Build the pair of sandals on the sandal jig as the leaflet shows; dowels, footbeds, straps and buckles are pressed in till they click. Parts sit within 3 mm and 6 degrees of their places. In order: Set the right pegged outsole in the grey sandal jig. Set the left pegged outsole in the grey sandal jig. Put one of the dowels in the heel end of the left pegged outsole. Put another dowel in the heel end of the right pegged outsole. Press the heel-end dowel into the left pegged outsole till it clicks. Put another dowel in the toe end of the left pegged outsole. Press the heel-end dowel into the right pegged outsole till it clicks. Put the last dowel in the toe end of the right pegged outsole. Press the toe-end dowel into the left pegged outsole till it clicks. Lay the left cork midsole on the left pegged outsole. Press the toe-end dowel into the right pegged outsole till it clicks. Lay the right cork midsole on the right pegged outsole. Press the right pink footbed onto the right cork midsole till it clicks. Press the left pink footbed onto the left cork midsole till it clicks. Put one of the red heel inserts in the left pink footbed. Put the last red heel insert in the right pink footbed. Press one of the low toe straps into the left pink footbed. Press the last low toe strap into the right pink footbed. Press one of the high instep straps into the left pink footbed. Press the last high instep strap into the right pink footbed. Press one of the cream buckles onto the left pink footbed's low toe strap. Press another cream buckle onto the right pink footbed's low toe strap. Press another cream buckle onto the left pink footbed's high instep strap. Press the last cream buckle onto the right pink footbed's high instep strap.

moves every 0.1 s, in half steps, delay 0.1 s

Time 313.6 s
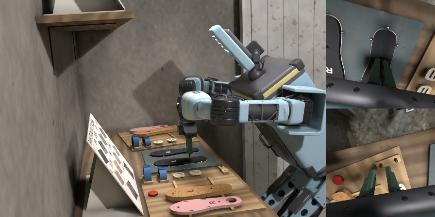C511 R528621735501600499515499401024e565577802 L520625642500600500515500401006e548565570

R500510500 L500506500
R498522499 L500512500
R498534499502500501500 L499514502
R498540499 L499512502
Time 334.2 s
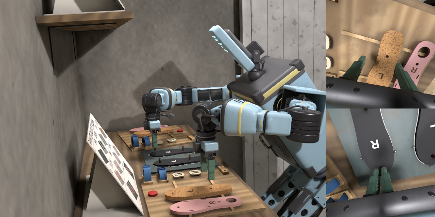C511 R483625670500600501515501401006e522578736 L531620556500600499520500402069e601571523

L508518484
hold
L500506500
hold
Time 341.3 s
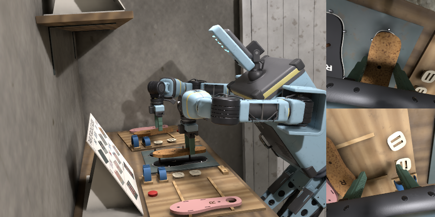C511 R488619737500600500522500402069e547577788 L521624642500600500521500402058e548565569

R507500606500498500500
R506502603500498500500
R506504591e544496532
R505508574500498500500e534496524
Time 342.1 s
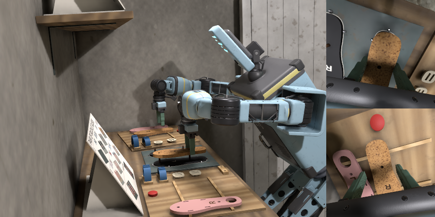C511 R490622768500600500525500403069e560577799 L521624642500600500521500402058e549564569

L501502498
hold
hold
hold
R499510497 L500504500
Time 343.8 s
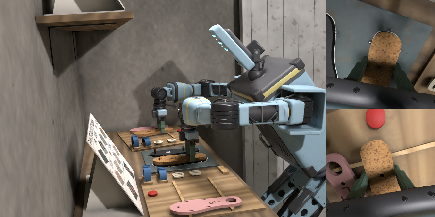C511 R490633768500600501525501403058e560580799 L521632642500600500521500402058e548569569

hold
hold
hold
L500502500500500500511
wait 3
R500494500 L500492500
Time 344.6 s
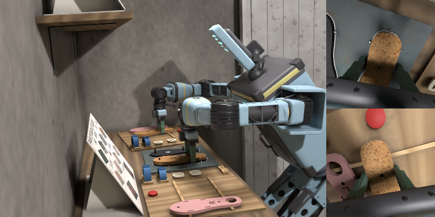C511 R490633768500600501525501403058e560580799 L521632642500600500521500402069e548569569

R501482498 L500482500
R504466486 L500464496
R510454466500502500500 L502444489
R516452441 L503438469500500500509
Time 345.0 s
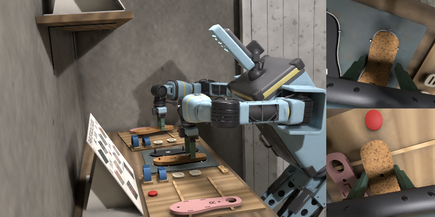C511 R491626764500600501524501403058e559579798 L521624641500600500521500402069e549566568

R523464418500502500500e480488487 L504446441
R529478402500504500500e472490480 L504460415e544480433
R531488399e467496477 L506478400e550486425
R529494398498504499500e465498473 L507492396
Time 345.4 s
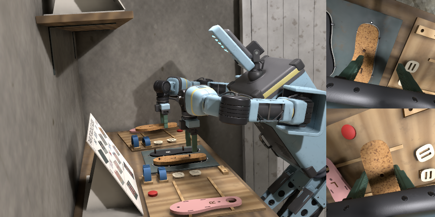C511 R496620745500600501522501402058e554577794 L522615625499600500521500402078e557561555

R529500398498506499500 L505502394498502499500
R529498398500506500500 L505504394
R529498398500506500500 L506504393
R529498398500506500500 L507504396e566510445
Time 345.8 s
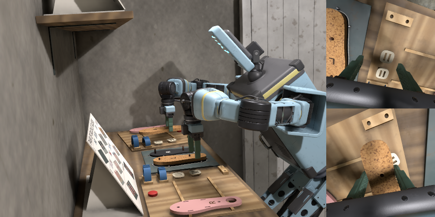C511 R503620723500600501517501402058e544577786 L523616601500600499520499402078e571565540

R529498398498504499500 L506504397500502500500e567508450
R529498398498504499500 L505504394e565510456
R528498399500506500500 L506506393e560512465
R528498399 L505504394e557510470
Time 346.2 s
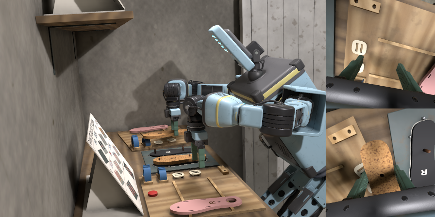C511 R509620700500600501513501401058e534577772 L524617579500600499519500402078e585567530

R529500398500504500500 L505502394500502500500e555512473
R528504404 L505502394e549510479
R525512416497504501500 L505504394e544508483
R517518440 L505506394498500499500e539506487
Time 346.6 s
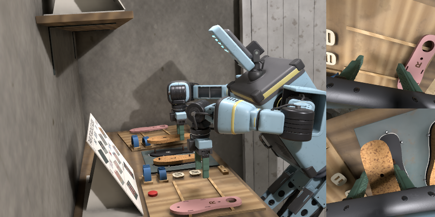C511 R515621680500600501511501401058e526577755 L525618555500600500518500402078e596569525

R509520468 L506506397
R504516490500500500500 L504506403
R500508500 L504508415
L503514438
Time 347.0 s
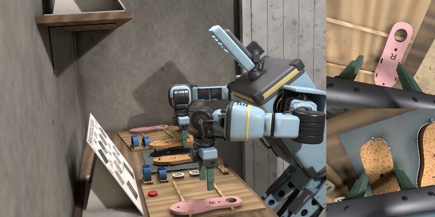C511 R516624676500600501510501401058e525579751 L526619534501600499518499402078e602571523

L502520471
R500500500 L501516491
L498508499
hold
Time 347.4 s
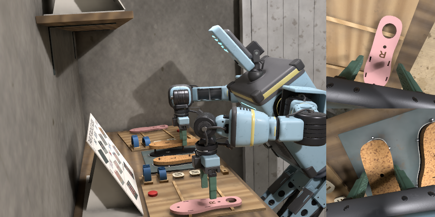C511 R516624676500600501510501401058e525579751 L526622530501600499518499402078e603572523

L500500500500502500500
hold
hold
R500504500 L500510500
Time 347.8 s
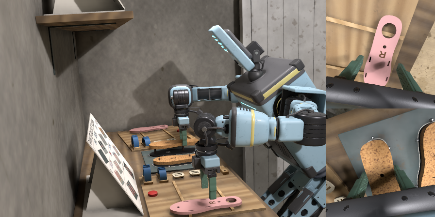C511 R516624676500600501510501401058e525579751 L526622530501600499517499401078e603572523

R499510502 L500522500
R499512502 L500534500
R500510500 L500540500
R500510500 L500536500
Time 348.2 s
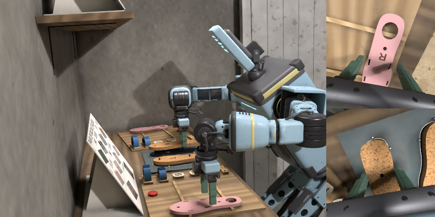C511 R516626676500600501510501401058e525580751 L526629530501600499517499401078e603574523

R500510500 L500526500
R500516500 L500514500
R500520500 L500504500499500502480
R500522500
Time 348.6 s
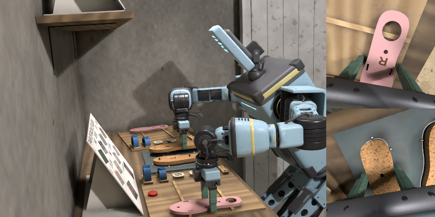C511 R516630676500600501510501401058e525582752 L526632530501600499517499401070e604575523

R500518500
R500510500
hold
hold
R500502500500500500511 L500500500500500500490
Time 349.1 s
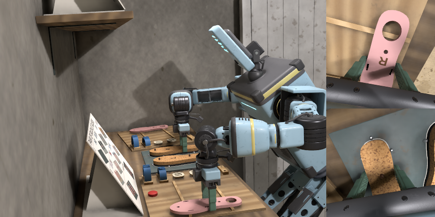C511 R516632676500600501510501401058e525583752 L526632530500600499517499401066e604575523

hold
hold
hold
R500492500 L501492503
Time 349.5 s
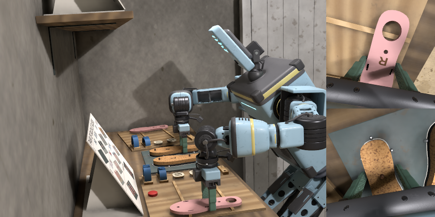C511 R516632676500600501510501401069e525583752 L526632530500600499517499401066e604575523

R500480500 L500482504
R500460504 L497470519e493482500
R497442512 L494460546e488480504
R488436535500498500509 L491460575
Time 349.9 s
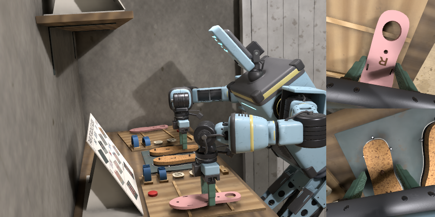C511 R516626676500600501510501401069e525581752 L526628533500600499517499401066e603573523

R476446565 L487470596501500498500
R468464588500498500500e527478569 L486482605
R463482600500496500500e535488576 L485490606
R461494603500496500500e538498574 L485494606
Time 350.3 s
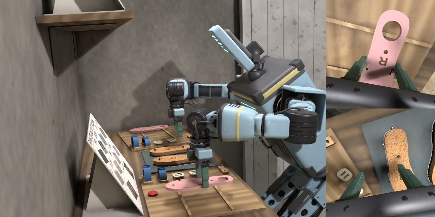C511 R510616691500600501512501401078e529575762 L523622554501600499517499401066e597571525

R461502603501496498500e543504574 L485494606
R461504603500494500500e544502565 L485494606
R461504603502494501500 L484494608
R460504605502494501500 L486494609
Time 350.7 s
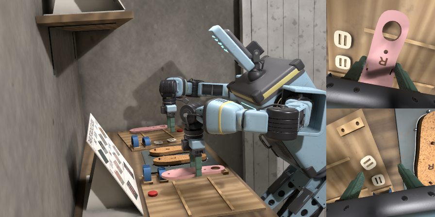C511 R502616714500600500516500401078e538575778 L520621577500600499517499401066e585569530

R461506603500494500500 L485496606e433486545
R461504603500494500500 L484494604
R463502604500494500500 L485494606
R461502603502494501500 L485494606
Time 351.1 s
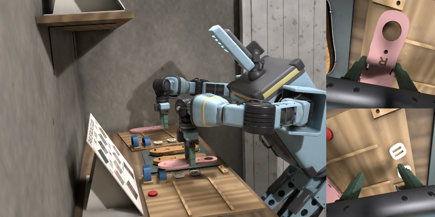C511 R494617736501600500520500402078e547576788 L517620600500600499517499401066e570566540

R461504603502496501500e526494523 L485494606e436486568
R461504603500496500500 L485494606
R461502603500494500500 L485494606
R461504603 L485494606
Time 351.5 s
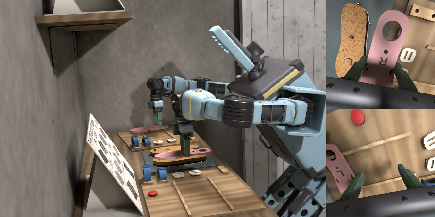C511 R484618762501600500525500403078e553576794 L514618626501600499517499401066e554564560

R461506603502496501500 L485494606e454492587
R464508595502496501500 L485494606e460492590
R468510584502496501500 L485494606499500502500e466492595
R476514561 L483498605e471498598
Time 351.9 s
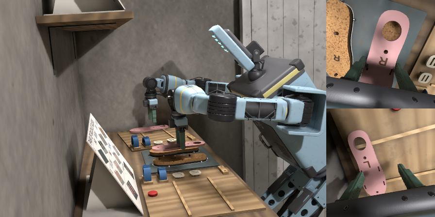C511 R477620783501600501527500404078e552576793 L511617650501600499517499401066e545563580

R485520531 L483498605e479500598
R494518510 L485506599502500501500e485504595
R499508502 L487518589e492512585
L490528565e494518565
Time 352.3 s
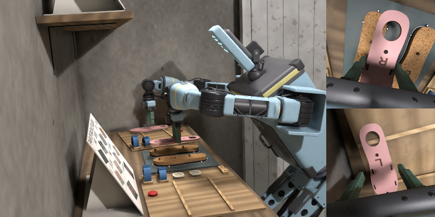C511 R475623787501600501528501404078e551577792 L508618669501600499517499401066e541563597

L496530533e498512534
L499522509e498508511
L498508499e499506497
hold
